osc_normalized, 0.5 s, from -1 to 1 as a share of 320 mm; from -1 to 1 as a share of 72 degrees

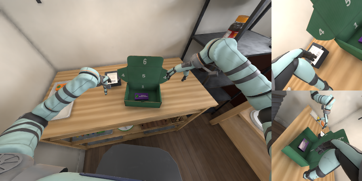R 503 -170 1017, 11 -1 -99, 9 100 0, 63, tips 13 2 105, 18 77 106, 4 77 105. L 482 227 927, 0 0 -100, -100 -3 0, 81, tips 12 11 103, 18 -89 104, 3 -89 105. Base. Head 6 46. Camera 132 8 1373, 60 7 -79, 10 -99 -1

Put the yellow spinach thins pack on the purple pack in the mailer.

[0.000, 0.001, 0.000, 0.000, 0.000, 0.000, -0.56, 0.000, 0.000, 0.000, 0.000, 0.000, 0.000, 0.000, 0.000, 0.000, -0.041, 0.442, -0.007, 0.000, 0.000, 0.026, -1.00, 0.000, 0.000, 0.000, 0.000, 0.000, 0.000, 0.000, 0.000, 0.000, 0.000, 0.000, 0.000, 0.000, 0.000]
